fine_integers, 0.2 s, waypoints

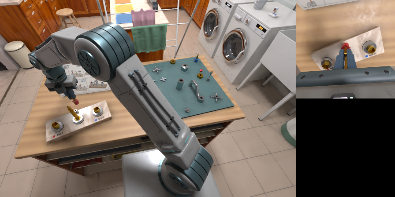R 466 425 147, 0 0 -100, -6 -100 0, 7. Base. Camera -4 137 682, 58 -11 -80, -19 -98 0
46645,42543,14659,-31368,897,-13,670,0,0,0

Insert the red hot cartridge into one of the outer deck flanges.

39876,50340,14966,-31293,-2818,0,38,3,1,-4
